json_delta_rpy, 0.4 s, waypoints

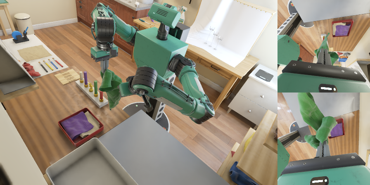R 597 100 1238, 0 -1 -100, 100 -8 0, 2. L 599 265 1216, -19 -55 -81, 95 -32 0, 2. Base. Camera 991 646 1727, -58 -46 -67, -71 69 14

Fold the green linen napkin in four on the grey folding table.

{"right": {"position": {"x": -0.6, "y": -0.8, "z": 1.1}, "rotation": {"roll": 0.2, "pitch": -0.1, "yaw": 0.0}, "grip": 0.00}, "left": {"position": {"x": -0.5, "y": -0.6, "z": 0.2}, "rotation": {"roll": 0.0, "pitch": 0.0, "yaw": -0.1}, "grip": 0.00}, "base": {"forward": -0.1, "left": 0.0, "turn_left": 0.0}}
